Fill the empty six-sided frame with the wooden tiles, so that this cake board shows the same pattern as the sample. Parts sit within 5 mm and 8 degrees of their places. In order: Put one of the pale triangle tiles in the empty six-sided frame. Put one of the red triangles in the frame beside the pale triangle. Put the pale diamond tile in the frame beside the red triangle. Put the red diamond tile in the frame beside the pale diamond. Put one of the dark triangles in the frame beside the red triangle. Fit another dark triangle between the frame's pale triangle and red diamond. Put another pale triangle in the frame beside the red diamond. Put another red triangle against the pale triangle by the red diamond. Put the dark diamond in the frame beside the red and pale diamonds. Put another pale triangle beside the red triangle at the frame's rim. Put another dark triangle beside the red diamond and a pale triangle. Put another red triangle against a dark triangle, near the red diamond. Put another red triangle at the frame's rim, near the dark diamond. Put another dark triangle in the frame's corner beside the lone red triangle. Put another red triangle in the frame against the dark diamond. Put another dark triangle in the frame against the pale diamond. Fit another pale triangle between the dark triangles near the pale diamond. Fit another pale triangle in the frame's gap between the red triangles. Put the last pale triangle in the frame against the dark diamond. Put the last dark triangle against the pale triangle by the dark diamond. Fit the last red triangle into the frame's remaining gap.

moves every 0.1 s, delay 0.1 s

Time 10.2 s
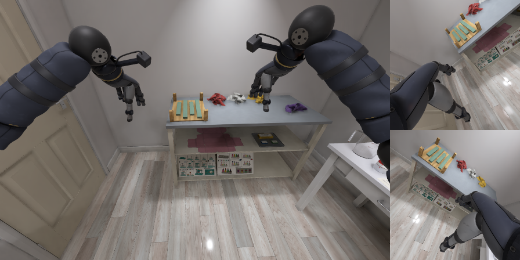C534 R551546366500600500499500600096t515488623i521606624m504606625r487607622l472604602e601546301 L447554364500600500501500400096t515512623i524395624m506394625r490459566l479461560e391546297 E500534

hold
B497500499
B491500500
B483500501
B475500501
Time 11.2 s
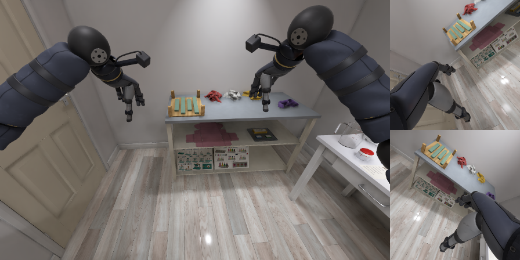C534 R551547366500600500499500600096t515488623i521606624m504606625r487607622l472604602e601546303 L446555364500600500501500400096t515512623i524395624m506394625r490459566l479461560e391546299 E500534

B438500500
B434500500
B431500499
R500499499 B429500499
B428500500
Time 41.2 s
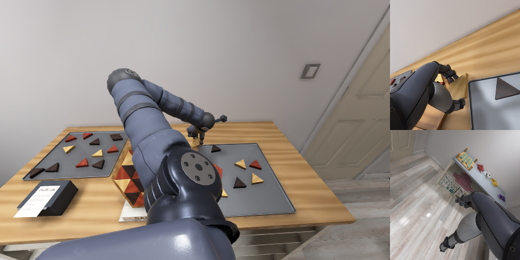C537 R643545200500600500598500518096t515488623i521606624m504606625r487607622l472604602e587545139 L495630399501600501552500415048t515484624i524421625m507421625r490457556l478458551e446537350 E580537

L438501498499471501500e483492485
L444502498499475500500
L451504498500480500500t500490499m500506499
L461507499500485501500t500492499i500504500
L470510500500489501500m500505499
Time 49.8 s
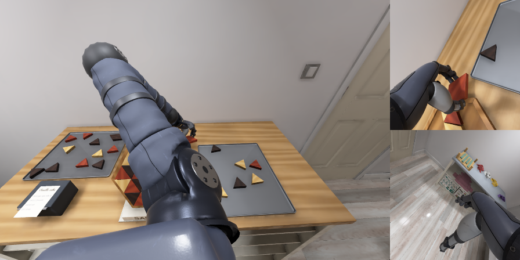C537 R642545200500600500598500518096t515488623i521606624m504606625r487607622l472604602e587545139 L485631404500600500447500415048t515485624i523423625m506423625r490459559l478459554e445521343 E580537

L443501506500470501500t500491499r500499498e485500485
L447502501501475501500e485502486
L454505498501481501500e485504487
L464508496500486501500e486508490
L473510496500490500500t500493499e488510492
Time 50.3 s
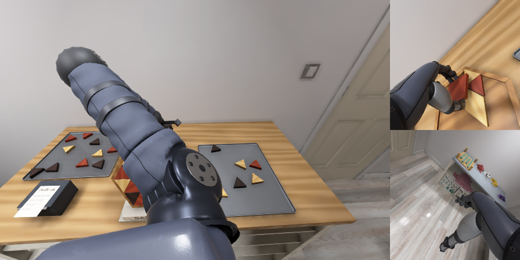C537 R642545201500600500598500518096t515488623i521606624m504606625r487607622l472604602e587545140 L456633406500600500493500400048t515485624i524423625m506423625r490458557l478458552e435523334 E580537

L483510497500493500500r500500501e492509496
L492509499500495501500i500503500e495509499
L497506500l501501501
L500502500
hold
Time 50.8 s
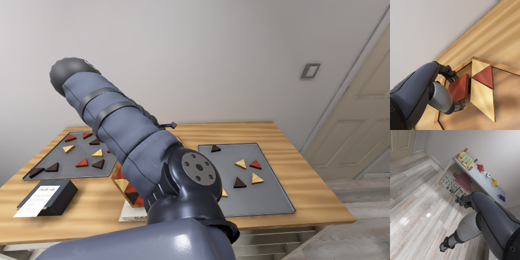C537 R642545200500600500598500518096t515488623i521606624m504606625r487607622l472604602e587545139 L451636405500600500500500400048t515486624i524423626m506423625r490458558l479459553e432527333 E580537

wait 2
L499499499
L499501498500499499500
L499507498
L499512499
L500513500
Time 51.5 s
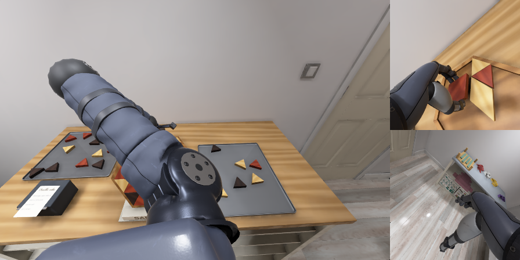C537 R642545201500600500598500518096t515488623i521606624m504606625r487607622l472604602e587545140 L451638404500600500501500400048t515486624i524423626m506423625r490458558l479459553e430530333 E580537

L501510500
L500506500t500494500m500503500r500501501
L500503500
L501501499
L501501498l500500501
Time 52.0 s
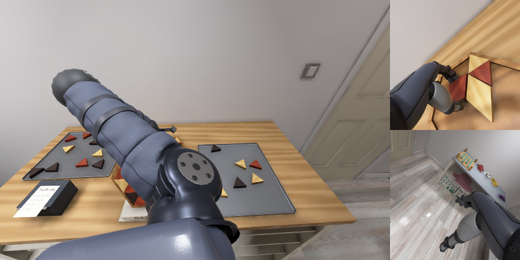C537 R642545201500600500598500518096t515488623i521606624m504606625r487607622l472604602e587545140 L451642404500600500501500400048t515486624i524423626m506423626r490458559l479459553e429533333 E580537

L501500498i499502499
Lt500495499m500503499r500500501
hold
Lt501493499i500503500m500504499
Lt501489499i500505500m500505499r500500499
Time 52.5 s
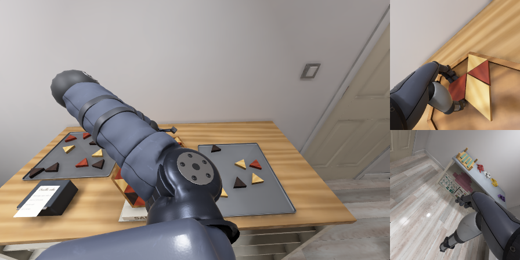C537 R642545201500600500598500518096t515488623i521606624m504606625r487607622l472604602e587545140 L452642404500600500501500400048t515486624i523423625m506423625r490459560l478459554e429533332 E580537

Lt501487499i500506500m500506499r500499498l500499498
Lt500490499i500504499m500504499
L500500500t500497500i500501500m500502500r500500501l501500500
L500500501t500502500i500499500m500499500l500501501
Lt500503500i500498500m500498500
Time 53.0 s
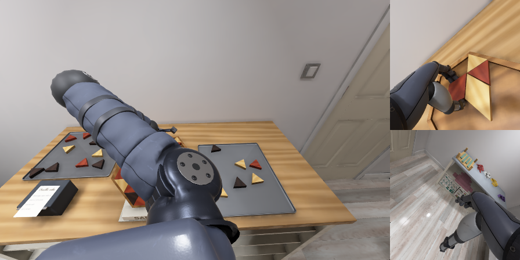C537 R642545201500600500598500518096t515488623i521606624m504606625r487607622l472604602e587545140 L452642404500600500501500400048t515486624i524422625m507423626r490458559l479459553e429533333 E580537

L500497500t500504500i500497500m500497500l500500501
L501489500500501500500t500504500i500495500m500496500
L504481500500503500500t500505500i500493500m500492500r500500502l500500502
L517475499500508500500m500494500r500502503
L534474499500514500500r500502503
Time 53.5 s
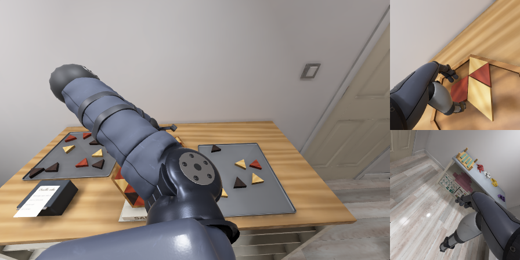C537 R643545201500600500598500518096t515488623i521606624m504606625r487607622l472604602e588545140 L453637404500600500498500400061t514492624i524416625m507416626r490459561l478459555e432526332 E580537

L551482496500520500500r500501503l500500502
L561492493500524500500
L564497490500527500500r500500502
L563499487500530500500r500500502l501501503
L562500481500533500500
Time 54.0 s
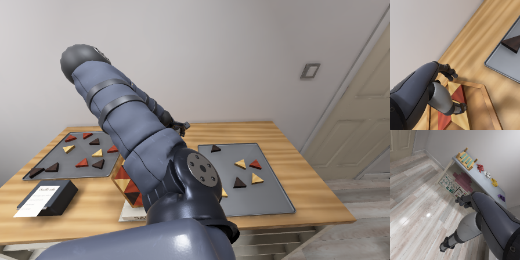C537 R642545201500600500598500518096t515488623i521606624m504606625r487607622l472604602e587545140 L479630401500600500462500407064t515493624i524414625m507414626r490460565l478460557e439521337 E580537

L561500476500535499500l501501502
L559500472500536499500
L557500468499537500500
L553500463499537500500
L550500459500536499500
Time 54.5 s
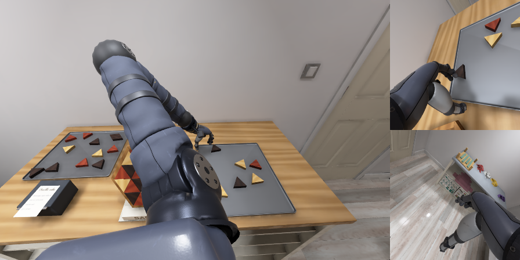C537 R642545201500600500598500518096t515488623i521606624m504606625r487607622l472604602e588545140 L514630386499600500410499456064t515493624i524414625m507414626r490460566l479461560e455519349 E580537

L547500455500535499500
L544500452500533500500
L541501450500530500500
L537503448499528499500
L531510451499524499500
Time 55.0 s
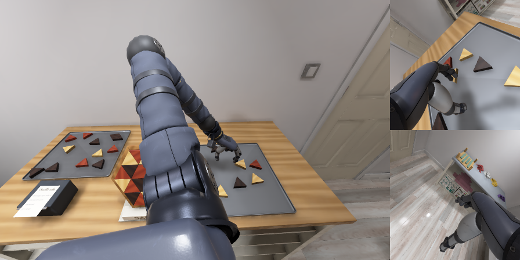C537 R642545201500600500598500518096t515488623i521606624m504606625r487607622l472604602e587545140 L538631361499600500401499516064t515493624i524414625m507414626r490460566l479461560e471519356 E580537

L524517458500519500500
L515523471500514500500
L508526484499510499500
L504522494499505499500
L501515499
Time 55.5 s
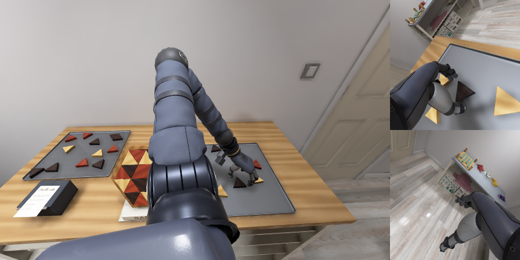C537 R642545201500600500598500518096t515488623i521606624m504606625r487607622l472604602e587545140 L547640345500600500410500543064t515493624i524414625m507414626r490460566l479461560e481528362 E580537

L500507500
hold
hold
hold
L500500500t500495500i500504500m500504500
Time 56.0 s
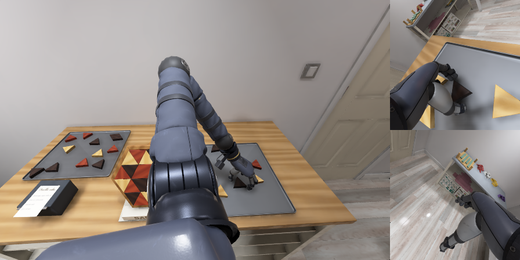C537 R642545201500600500598500518096t515488623i521606624m504606625r487607622l472604602e587545140 L548644344500600500410500544064t515493624i524414625m507414626r490460566l479461560e482532363 E580537

L500501500500499500500t500488500i500512500m500512500
Lt500488500i500512500m500512500
Lt500498500i500503500m500504499
Lt501496500i500502500m500502499r500500499l500500499
Lt501491499i500504500m500504499r500500497l500500497
Lt501487498i500506499m499506499l501500497
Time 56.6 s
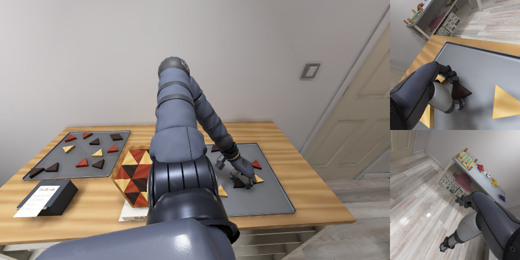C537 R642545201500600500598500518096t515488623i521606624m504606625r487607622l472604602e587545140 L548645344500600499410500543044t515483624i524424625m507424625r490460566l479461559e482532363 E580537

Li499505499m499505499r500500497
Lt500490498i499507499m500507499r500500497l501499498
Lr500500497l500500498
Lr500500497l500500498
L500498500t501490498i499505499r500500497l500500498
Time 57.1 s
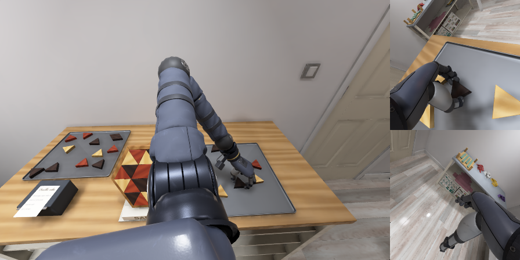C537 R642545201500600500598500518096t515488623i521606624m504606625r487607622l472604602e587545140 L548645344500600500410500543036t515478624i524427625m506428625r490460561l479460555e482532363 E580537

L500491500501498500500l500499498
L499482501500494500500
L496474509500483500500m500505498r499499498l500499498
L492470519500471500500
L488476527500465500500
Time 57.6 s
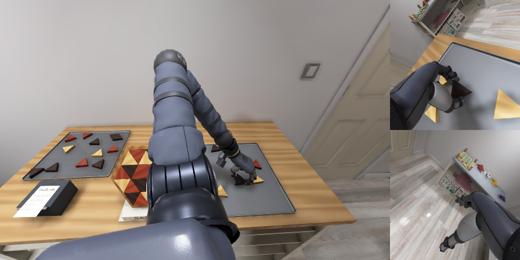C537 R642545200500600500598500518096t515488623i521606624m504606625r487607622l472604602e587545140 L547636347500600500403500526036t515478624i524427625m506428625r490460558l479459552e475523359 E580537

L486486531500464500500r500499499l500499499e475490489
L485494531500463500500
L485497530500463500500
L484499528500464501500m500504499r500498499
L483499525500464501500
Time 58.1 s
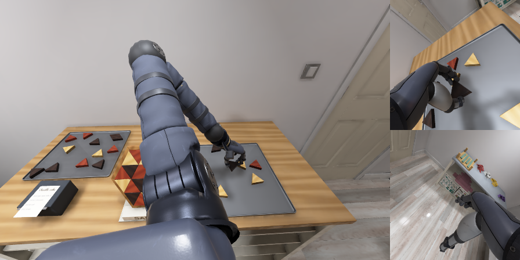C537 R642545201500600500598500518096t515488623i521606624m504606625r487607622l472604602e587545139 L540630362501600500406500465036t515478624i524427625m506428625r490459557l478458551e465522355 E580537

L483500523501463500500
L484500522501463500500
L483501521500464501500
L483500520500464501500
L483500519500464500500
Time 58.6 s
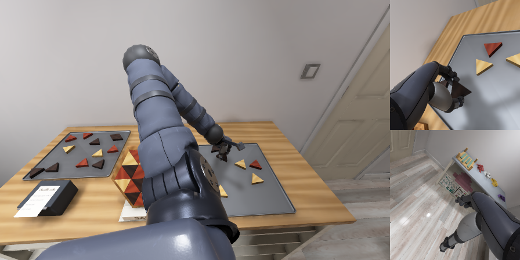C537 R643545200500600500598500518096t515488623i521606624m504606625r487607622l472604602e587545139 L530630375500600500455500411036t515478624i524427625m505428625r490457556l478458551e462525355 E580537

L482500518500464500500
L481500517500463501500
L481500516500463501500
L481500516500464501500
L480500515500464501500
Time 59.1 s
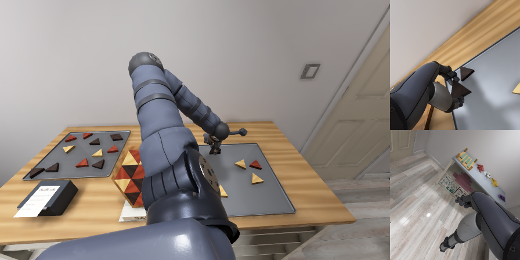C537 R642545201500600500598500518096t515488623i521606624m504606625r487607622l472604602e587545140 L521630384500600500516500401036t515478624i524427625m505428625r490457556l478458551e464529357 E580537

L478500514500464501500
L478500513500464500500
L477500513501463500500
L476500512500463501500
L474500511500464501500
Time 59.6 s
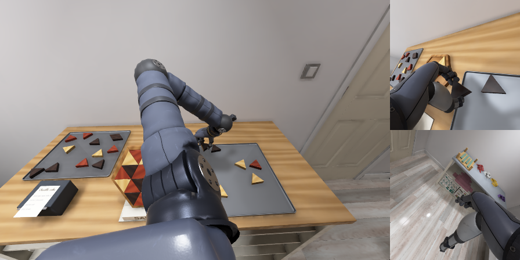C537 R642545201500600500598500518096t515488623i521606624m504606625r487607622l472604602e587545140 L508630392500600500579500439036t515478624i524427625m505428625r490457556l478458551e466534360 E580537

L472500511500464500500
L470500511500464500500
L468500510500464500500
L466502509500464500500
L463504508500464500500
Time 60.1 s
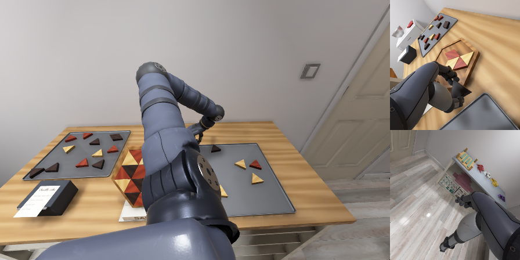C537 R642545201500600500598500518096t515488623i521606624m504606625r487607622l472604602e587545139 L492631398500600500600500502036t515478624i524427625m505428625r490457556l478458551e466535360 E580537

L466507506500469500500
L471510505500475500500
L481511503500482501500
L490510501500489501500
L497506500500495500500
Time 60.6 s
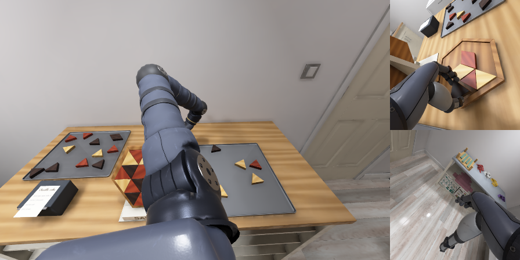C537 R643545200500600500598500518096t515488623i521606624m504606625r487607622l472604602e588545139 L477635400500600500588500548036t515478624i524427625m505428625r490457556l478458551e466538361 E580537

L499502500500498500500
hold
hold
L500504500
L501509500
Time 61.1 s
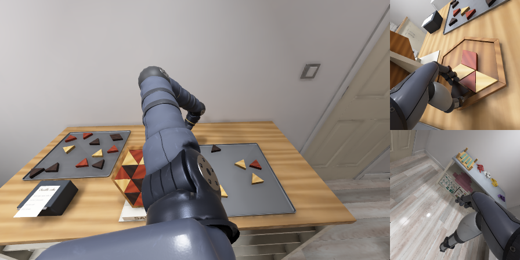C537 R643545201500600500598500518096t515488623i521606624m504606625r487607622l472604602e587545140 L477637400500600500586500551036t515478624i524427625m505428625r490457556l478458551e466538361 E580537

L501508500
L500505501500499500500
L499502501
L499500501
L499499502
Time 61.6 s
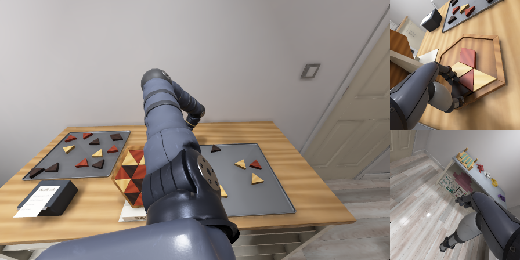C537 R642545201500600500598500518096t515488623i521606624m504606625r487607622l472604602e587545139 L477640401500600500586500551036t515478624i524427625m505428625r490457556l478458551e468540362 E580537

hold
L501501501497500504500
L502503501495500508500
L503504502495500509500
L503503502495500509500
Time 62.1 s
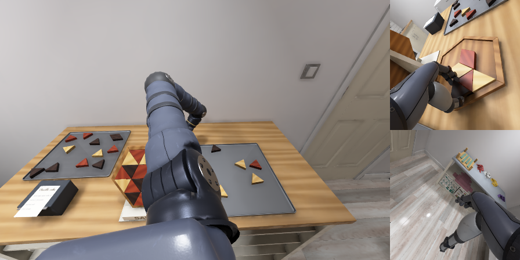C537 R643545201500600500598500518096t515488623i521606624m504606625r487607622l472604602e588545140 L477640401494600496586507551036t515478624i524427625m505428625r490457556l478458551e470544364 E580537

hold
L500500499499500502500
L500500499i499506499m501506499
hold
Lt500492499i499505499m501504499
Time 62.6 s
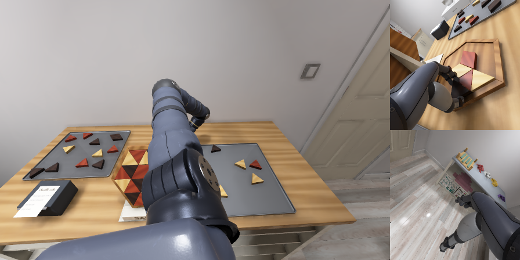C537 R643545201500600500598500518096t515488623i521606624m504606625r487607622l472604602e587545140 L477641401486599491585517551035t515478624i524427625m505428625r490457556l478458551e474549365 E580537

L499500500t500497500i500501500m500501500
Lt500501500i500499500m500499500
Lt500502500i500497500m499497500
L499498499t500503500i499496500m500496500
L500491500500501500500t500504500i499496500m500496500
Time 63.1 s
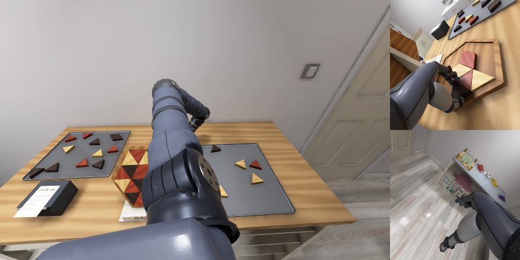C537 R643545201500600500598500518096t515488623i521606624m504606625r487607622l472604602e587545140 L477641401486599492585516551040t515480624i525425625m505426625r490457556l478458551e474548365 E580537

L500483500500502499500t500507500i499493500m501493500r500500503l501502502
L499472500501504498500i500495500r500501504l500501503
L498462500502506498500r500502507l501502506
L498452501502510496500t500502500r500501504l500501505
L497446502502512495500r500499504l500501502e474466482
